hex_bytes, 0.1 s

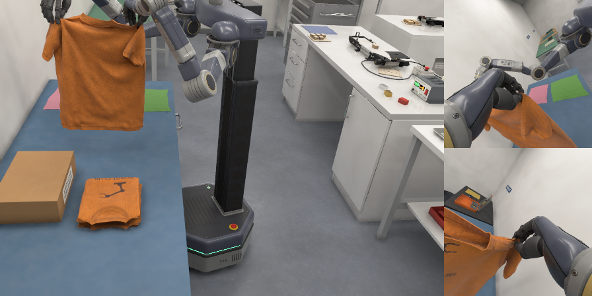R -543 387 1417, -10 87 -49, -17 -50 -85, 0, tips 14 47 121, 24 57 126, 4 58 126, -13 51 122, -28 52 109. L -269 385 1454, -24 87 44, 41 50 -76, 0, tips 15 -48 121, 23 -57 126, 3 -54 124, -12 -50 122, -27 -52 109. Base. Camera 1727, 4 52 85, 100 -7 0

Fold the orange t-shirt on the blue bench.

800800800800800800FFF800800800800800800800800800800800800800800800800800800800800800FFF800800800800800800800800800800800800800800800800800800
